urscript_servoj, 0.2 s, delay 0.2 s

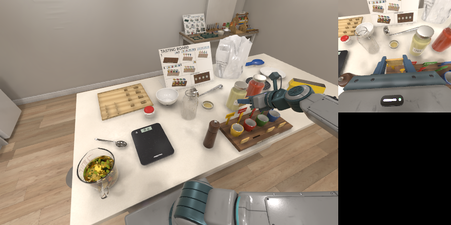R joints 137 51 90 113 -11 34 -55, 337 -422 216, 79 0 -61, -1 -100 0, 45. Torso joints 537. Base. Head -24 44. Camera -2 116 643, 66 -29 -69, -41 -91 0
servoj([2.3839, 0.8871, 1.5661, 1.9731, -0.1903, 0.5909, -0.9594])
rq_move(150)
set_torso([0.537])
set_base([0.000, 0.000, 0.0000])
set_head([-0.4182, 0.7675])

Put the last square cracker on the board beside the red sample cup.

servoj([2.4571, 1.0451, 1.4682, 1.9038, -0.2612, 0.6923, -1.1202])
rq_move(165)
set_base([0.000, 0.000, 0.0004])
